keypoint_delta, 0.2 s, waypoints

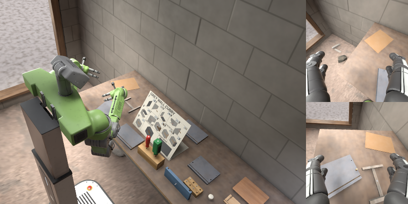R -185 1397 1593, -27 65 72, 85 -19 49, 126, tips 18 -85 140, 18 85 140, -18 85 140, -18 -85 140. L -392 1291 1701, 23 71 67, 94 0 -33, 126, tips 18 84 140, 18 -84 141, -18 -84 141, -18 84 141. Base. Camera 2340, 6 67 74, 100 -8 0

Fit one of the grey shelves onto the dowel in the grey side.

R512500485511526461456485515t500500500i500500500m500499500r500500500 L500500500500500500500500500i500500500m500500500r500500500 B500500500
